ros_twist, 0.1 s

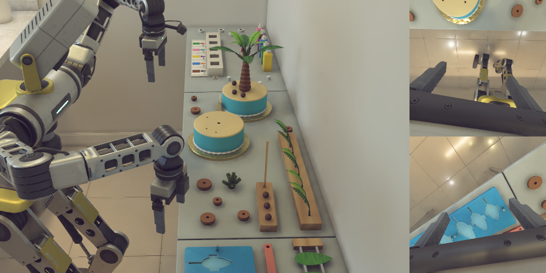R 490 -240 182, 0 -1 -100, 16 99 -1, 110. L 327 237 336, 0 0 -100, 0 -100 0, 110. Base. Camera 766 -1140 1001, -17 83 -54, 98 20 -1

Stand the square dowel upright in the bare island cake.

right_twist: {linear: {x: 0.000, y: 0.000, z: 0.000}, angular: {x: 0.00, y: 0.00, z: 0.00}}
right_gripper: {position: 0.110}
left_twist: {linear: {x: 0.000, y: 0.000, z: 0.000}, angular: {x: 0.00, y: 0.00, z: 0.00}}
left_gripper: {position: 0.110}
cmd_vel: {linear: {x: 0.001, y: 0.000}, angular: {z: 0.03}}
